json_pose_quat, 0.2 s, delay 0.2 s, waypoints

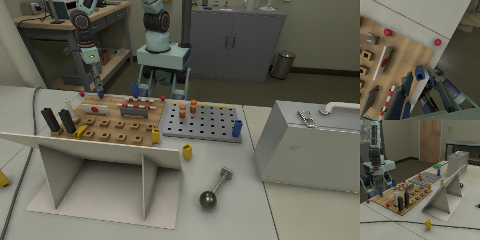R 369 -191 90, 0 0 -100, -65 -76 0, 47. Base. Camera 1054 395 533, -76 -18 -63, -26 97 3
{"arm": {"position": [0.369, -0.191, 0.090], "rotation": [0.000, -0.938, 0.348, 0.000], "gripper": 0.047}, "base": [0.000, 0.000, 0.000]}

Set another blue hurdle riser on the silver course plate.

{"arm": {"rotation": [0.000, -0.938, 0.348, -0.001], "gripper": 0.012}}
